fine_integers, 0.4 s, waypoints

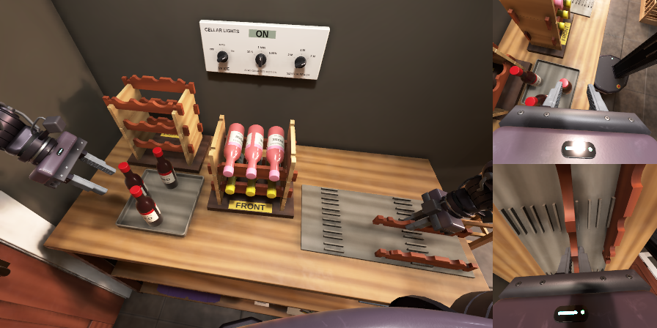R 323 -569 78, 13 31 -94, -93 38 -1, 12. L 512 245 285, -11 -58 -81, -98 19 0, 48. Base. Head -12 50. Camera 130 -18 728, 63 -13 -77, -21 -98 0
32279,-56888,7820,-15863,23517,2714,1161,51244,24528,28502,16546,-20135,5431,4764,0,0,0,-2112,8737

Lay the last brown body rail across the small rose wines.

38667,-49639,18452,-16028,23399,2689,46,51294,24574,28464,16541,-20126,5439,4764,1,3,-1,-2089,8737
